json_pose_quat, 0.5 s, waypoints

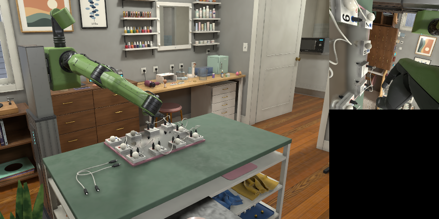R 305 -618 1009, 85 22 -47, -27 96 -2, 12, tips 15 28 124, 16 66 125, 6 43 74, -10 40 66. Base. Camera -399 -1622 1415, 57 77 -29, 80 -60 -2
{"arm": {"position": [0.305, -0.618, 1.009], "rotation": [0.511, -0.121, 0.849, 0.059], "gripper": 0.012, "thumb": [0.015, 0.028, 0.124], "index": [0.016, 0.066, 0.125], "middle": [0.006, 0.043, 0.074], "ring": [-0.010, 0.040, 0.066]}, "base": [0.000, 0.000, 0.000]}

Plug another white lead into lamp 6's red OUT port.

{"arm": {"position": [0.305, -0.618, 1.010], "thumb": [0.015, 0.027, 0.124], "middle": [0.006, 0.044, 0.074]}, "base": [-0.100, 0.007, -0.146]}
